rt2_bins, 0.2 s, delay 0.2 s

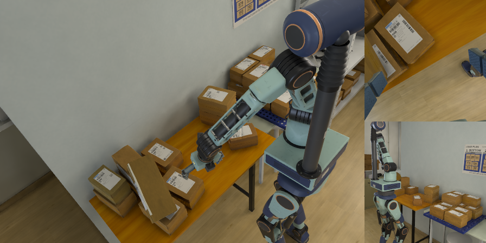R 253 385 1044, 37 -10 -92, -29 -96 -2, 138. Base. Camera -339 822 2027, 61 -41 -68, -67 -73 -16

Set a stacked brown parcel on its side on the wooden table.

0 128 128 128 128 128 128 1 128 153 128
